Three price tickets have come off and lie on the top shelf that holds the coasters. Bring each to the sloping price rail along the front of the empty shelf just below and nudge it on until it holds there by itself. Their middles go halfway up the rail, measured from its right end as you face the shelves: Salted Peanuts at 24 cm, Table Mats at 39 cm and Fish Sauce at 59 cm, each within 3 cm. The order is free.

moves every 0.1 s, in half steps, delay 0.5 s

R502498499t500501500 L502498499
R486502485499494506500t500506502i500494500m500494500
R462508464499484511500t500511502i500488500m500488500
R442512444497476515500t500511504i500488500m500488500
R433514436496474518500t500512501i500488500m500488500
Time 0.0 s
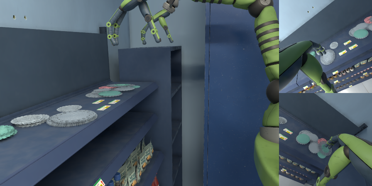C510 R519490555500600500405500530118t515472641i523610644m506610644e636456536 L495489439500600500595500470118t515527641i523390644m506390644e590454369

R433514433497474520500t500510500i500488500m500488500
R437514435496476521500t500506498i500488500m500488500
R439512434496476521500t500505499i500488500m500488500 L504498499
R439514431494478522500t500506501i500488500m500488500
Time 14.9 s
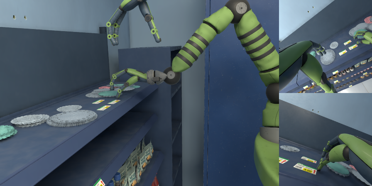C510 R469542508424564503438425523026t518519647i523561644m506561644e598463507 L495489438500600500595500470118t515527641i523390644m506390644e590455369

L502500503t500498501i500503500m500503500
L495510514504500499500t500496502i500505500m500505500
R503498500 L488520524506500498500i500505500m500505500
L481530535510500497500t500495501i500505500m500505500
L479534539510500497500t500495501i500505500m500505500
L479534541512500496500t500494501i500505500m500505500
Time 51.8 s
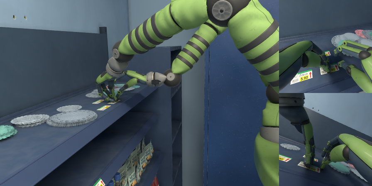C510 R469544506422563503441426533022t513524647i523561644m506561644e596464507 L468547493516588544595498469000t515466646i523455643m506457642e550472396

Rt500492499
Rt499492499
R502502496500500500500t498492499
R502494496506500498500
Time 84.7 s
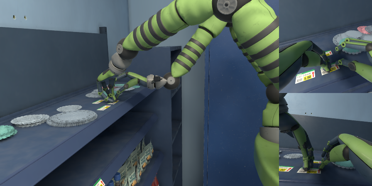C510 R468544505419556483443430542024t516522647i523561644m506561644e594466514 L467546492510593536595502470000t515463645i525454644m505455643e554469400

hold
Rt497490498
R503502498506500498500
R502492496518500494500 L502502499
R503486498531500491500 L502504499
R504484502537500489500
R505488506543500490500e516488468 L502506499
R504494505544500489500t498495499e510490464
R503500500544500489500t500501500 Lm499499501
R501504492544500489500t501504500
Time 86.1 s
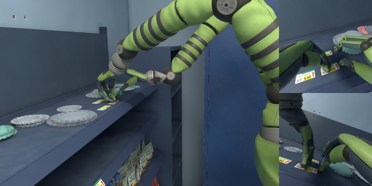C510 R468543506424565501437425520029t513516646i523561644m506561644e598463508 L467547492510593536595502470000t515463645i524454644m505456643e554469400

Lm500499501
Rt501498500
hold
hold
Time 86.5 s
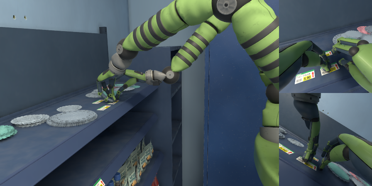C510 R468544505427567512433426507023t515523647i523561644m506561644e598463503 L467547492510593536595502470000t515463645i524454644m504456643e554469400

Rt500497500
hold
R500502497
R500504493t500496500
R497504487
R496504478t501496500 Lm501499501
R495504474t502495500
R494504472
R496504478
R498504484497500500500t504494500
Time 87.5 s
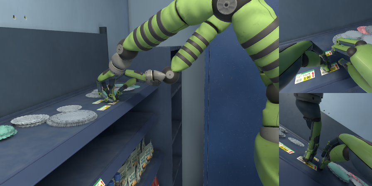C510 R468544505427567512433426507023t514523647i523561644m506561644e597463502 L467547492510593536595502470000t515463645i524454644m504455643e554469400

R501504492484500505500
R504504499469500509500t507494500
R506506505456500511500t508495500
R505506506454498513500t509494500
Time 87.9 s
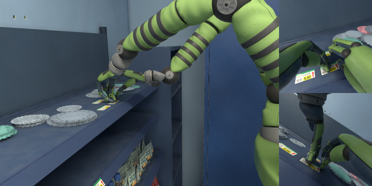C510 R467544503427567513433426507023t512522647i523561644m506561644e597464500 L467547492510593536595502470000t515463645i524454644m505455642e554469400

R504502502465498510500t510494500
R499498496 Lm499499502
R499494488t510494500
R497492487
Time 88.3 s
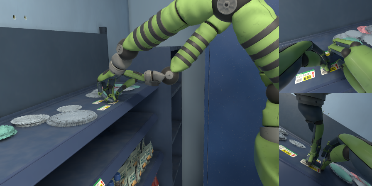C510 R467544503425566508435425513024t511522646i523561644m506561644e597464503 L467547492510593536595502470000t515463645i524454644m505456642e554469400

R499490486496500501500t510495500
R501490484t510496500
Rt511497500
Rt511498500
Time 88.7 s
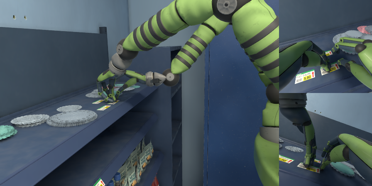C510 R467544505423563497438426525024t512521646i523561644m506561644e596464508 L467547492510593536595502470000t515463645i524454644m505456642e554469400

Li500501499
R501496482t511499500
hold
hold
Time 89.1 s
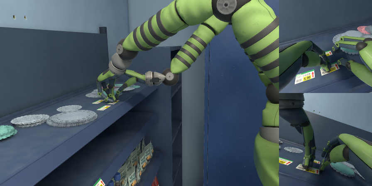C510 R467543505423563496438426526027t513519646i523561644m506561644e597464508 L467547492510593536595502470000t515463645i524454644m504456642e554469400

Rt510498500
hold
Lm501499501
Rt510498500
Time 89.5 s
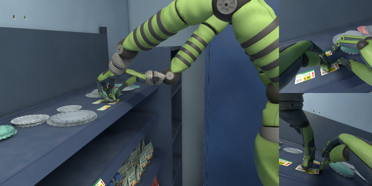C510 R467542505423563496438426526026t514520647i523561644m506561644e597464508 L467547492510593536595502470000t515463645i525454644m504456643e554469400

Li499502500
hold
hold
R500500487 Lt499504499
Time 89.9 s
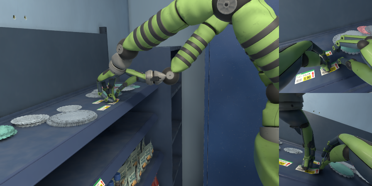C510 R467542505423563496438426526025t515521647i523561644m506561644e597464508 L467547492509593536595502470000t515463645i525454644m504456643e554469400

R501502492 L502502499
R502502493 L502496499
R502502493 L503490498
R501502492 L503484498
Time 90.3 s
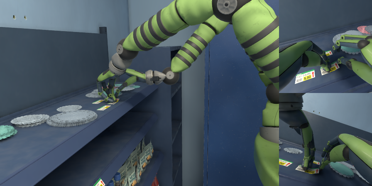C510 R467542505423563496438426526024t515521647i523561644m506561644e597464508 L467547492510593536595502470000t515463645i525454645m505456642e554469400

R501502492t506497499 L502480496
R504502495 L501476492
R504502499500500500500t504496499 L500476490
R504500502510500497500 L499478488
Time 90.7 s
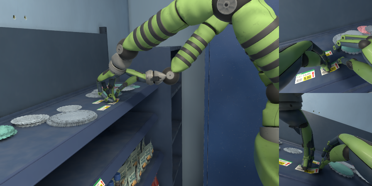C510 R468542506423563496438426526024t517522647i523561644m506561644e597464509 L467547492510593536595502470000t515463645i524454645m505456643e554469400

R504500502521500494500t501494499 L499482488
R504498502519500495500t500494499
R504496502513500497500t497495500 Li499502499
Rt494499500
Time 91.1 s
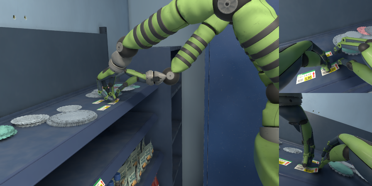C510 R468543506423563496438426527022t519523647i523561644m506561644e597464509 L468544491510593536595501470000t515463645i524454645m505455644e555469399

Rt495501500
hold
hold
Rt499501500
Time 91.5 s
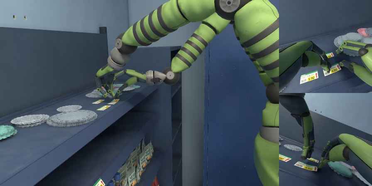C510 R468543506424565501436426520025t521521647i523561644m506561644e598463508 L467542490510593536595502470000t515463645i524454645m505455644e555468398

R503498500
hold
hold
hold
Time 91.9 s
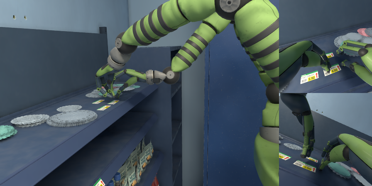C510 R468543507424565502436425519025t515521647i523561644m506561644e598463508 L467542490510593536595501470000t515463645i524454644m505455644e555468398

R501500494513500497500 L503498500
R500504490524500494500 Lm500501500
R499506486524500494500
R499508486
R499506486
R498506484
R497504480t501498500
R496504478t501497500
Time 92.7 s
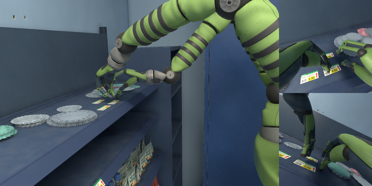C510 R468543507425566506435425514025t515521647i523561644m506561644e598463505 L467542490510593536595501470000t515463645i524454644m505455644e555468398

Rt501496500
R500504490497500500500t502495500
R501504494490498503500t503494500
R504504502481500505500
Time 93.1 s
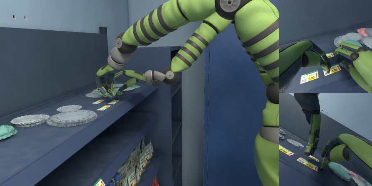C510 R468544505426567510434425511022t514524647i523561644m506561644e597463503 L467542490510593536595502470000t515463645i524454644m505455644e555468398

R505504506473500508500t502493499
R505504509471500508500t502492499
R505504509469500509500t502492499e491506525
R506504511468500507500e491506525
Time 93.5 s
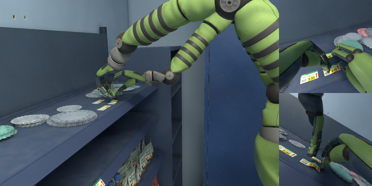C510 R467544503426567509434425511021t514524647i523561644m506561644e597464502 L467542490510593536595502470000t515463645i524454644m505455644e555468398

R507506509466500508500t501492499 Li500501499
R506506511466498508500
R507508509467498510500
R506508508471498508500t500491499
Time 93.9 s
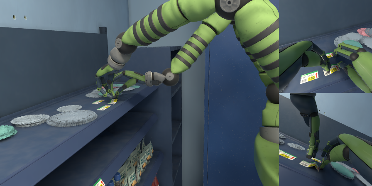C510 R467544503424565501437425521023t515523647i523561644m506561644e596464506 L467542490510593536595502470000t515463645i524454644m505455644e555468398

R505506506476500506500t499491499 L502498499
Rt498491499
Rt498491499 Li499502499
hold
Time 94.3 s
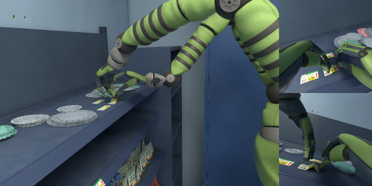C510 R468544504421560490440427533023t516523647i523561644m506561644e595465511 L467542490510593536595502470000t515463645i525454644m505455644e555468398

R503506498500500500500t497491499
hold
Rt497491499
R503506498t497491499
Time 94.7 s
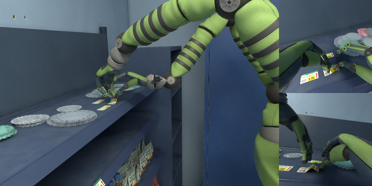C510 R468544505419556483442429541024t517522647i523561644m506561644e594466513 L467542490510593536595502470000t515463645i525454644m505455644e555468398

Rt496491499
hold
hold
Rt496491498
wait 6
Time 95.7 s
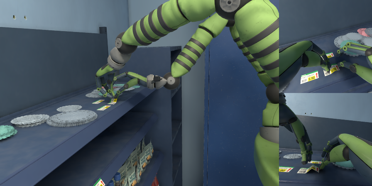C510 R468544505419556483443429542024t515521647i523561644m506561644e594466513 L467542490510593536595502470000t515463645i524454644m505455644e555468398

R504506502497500500500 L502504499515500496500
R504504502493500500500 L502510496529500492500
R505502504488500501500 L500514493541500488500
R505500504488500501500 L501516494547500486500
R506498505487500503500 L502518496549500488500
R505496506488500504500 L502520496546498487500
L500518497534498492500
R505496504t498494498 L500512497
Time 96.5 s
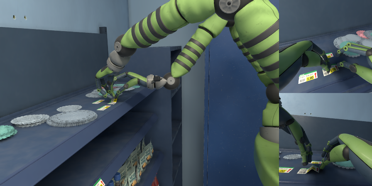C510 R468544505418555482443430544025t514521647i523561644m506561644e594466514 L467543490513588546595502470000t515463645i524454644m505455644e552470393

R504496502t499496499 L503508500
L503508500
Rt500497499
Rt501498499 L503506500
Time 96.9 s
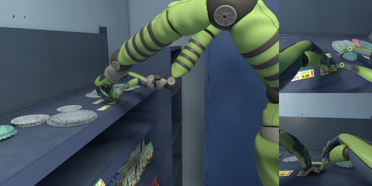C510 R468543506417552478444432548028t513518646i523561644m506561644e594466515 L467545491518574565596503471000t515463645i524454644m505455644e545477380

Rt502502500
Rt502503500
hold
hold
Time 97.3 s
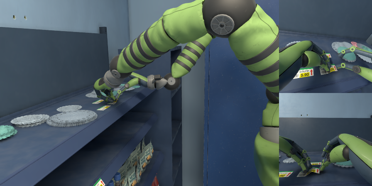C510 R468543506417552478445432549028t513517646i523561644m506561644e594466516 L467546491518571568596504471000t515463645i524454644m505455643e543479378

hold
Lt500503498
hold
hold
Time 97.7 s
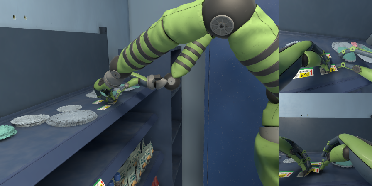C510 R468543506417552478445432549025t515521647i523561644m506561644e594466516 L467546491518571568596504471000t515463645i524454644m505456643e543479378

Lt499506499i499502500m500499501
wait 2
Lt499504498
Lm500500501
hold
Lt499506498m500499501
Li500502499
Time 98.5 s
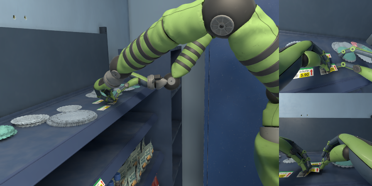C510 R468543506417552478445432549024t515521647i523561644m506561644e594466516 L467546491518571568596504471000t515462645i524454645m505455643e543479378

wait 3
L503506500497500500500
L504504505485500504500
L506502508471502508500m499499501
R503498500 L507500512457502510500t499506498
L508500514451500512500t500503498i499503498m500500501
L508502514448500515500t500496498i497507497m500502500
L508502514448498515500t501490497i496510495m500504499
L507502512454498513500t500495499i497507497m500503500
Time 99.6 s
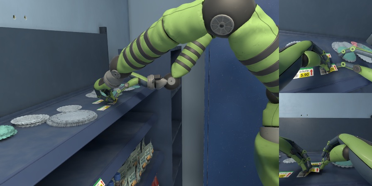C510 R468543506417552478445432549024t515521647i523561644m506561644e594466516 L467546491517573566596503471000t515462645i525454645m505455643e545476382

L506502508463498511500t500504500i499503499m501500501
Lt500506500i499501499
Rt502499500 Lt500496499i498506497m501502500
R502498496 L503502500494500502500t501482497i496513494m500506498
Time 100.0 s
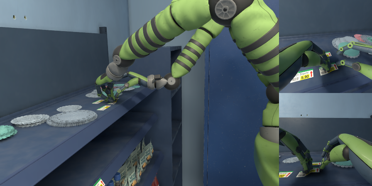C510 R468543506417552478445432549024t514521646i523561644m506561644e594466516 L467546492513588547595502470000t515460645i524454644m505455642e553470397

Lt501480497i496514494
Rt501498500 Lt500494499i498507497m500503499
L503502498t500501500i499502499m500500501
hold
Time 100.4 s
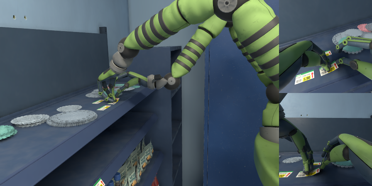C510 R468543506417552478445432549024t514522647i523561644m506561644e594466516 L468547493508595530595502470000t515462645i524453644m506456643e557468406

Rt501497500 Lt500493500i498507497m500502500
Lt501485498i497511495m500504498
Rt501496500 Lt501487499i497509496m500504499
R500498497 Li497509496
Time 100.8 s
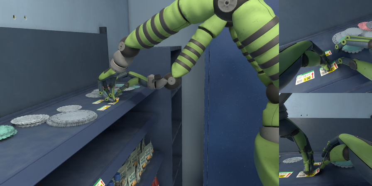C510 R468543506417552478445432549023t515522647i523561644m506561644e595466516 L468547493507596528595502470000t515462645i524454644m506456643e557468407

R500496497496500501500 Lt501487498
R501496494493500500500 Lt501483497i497512494m500505497
R501496494t502497500 Lt501484498i497511495m500505498
R501498494496500501500 Lt501494499i498505497m500502499
Rt502496500 Lt500497500i498504498m500501500
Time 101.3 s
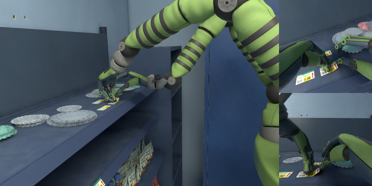C510 R468543506417552478445432549024t515522647i523561644m506561644e595466516 L468547493507596528595502470000t515461645i524455644m506456643e557468407

Lt501492499i497506497m500503499
Rt500498500 Lt501488499i497509496m500504499
Rt499502500
Rt498503500 Lt500493499i499506497m500502500
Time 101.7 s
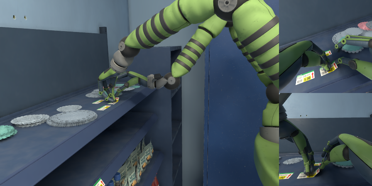C510 R468542506417551477445434550024t515522647i523561644m506561644e595466516 L468547493507596528595502470000t515460645i524455644m506456643e557468407

Lt499498499i499503498m499500500
Lt499502500i500501500m499499501
Lt499502500
Lm500499501
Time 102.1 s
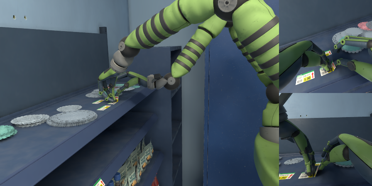C510 R468542505417551476445434551027t516518647i523561644m506561644e594466516 L468547493507596528595502470000t515461645i524455644m506456643e557468407

Lt500500499
R502496499 Li499501499
R502494496 Lt500501499
R501492494
